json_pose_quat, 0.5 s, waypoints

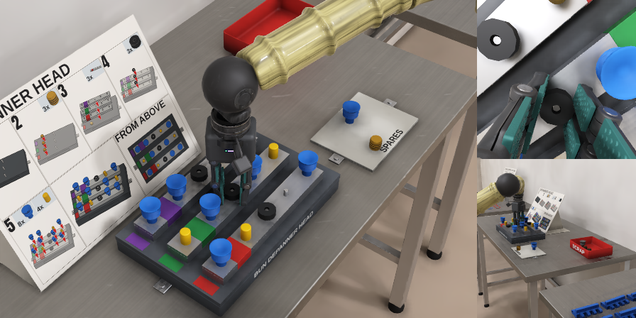R 686 -173 930, -1 0 -100, 94 34 -1, 28. Base. Camera 343 642 1871, 27 -66 -70, -93 -38 0
{"arm": {"position": [0.686, -0.173, 0.930], "rotation": [0.002, -0.577, -0.817, 0.002], "gripper": 0.028}, "base": [0.000, 0.000, 0.000]}

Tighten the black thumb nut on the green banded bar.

{"arm": {"position": [0.687, -0.172, 0.932], "rotation": [-0.001, -0.617, -0.787, 0.002], "gripper": 0.038}}
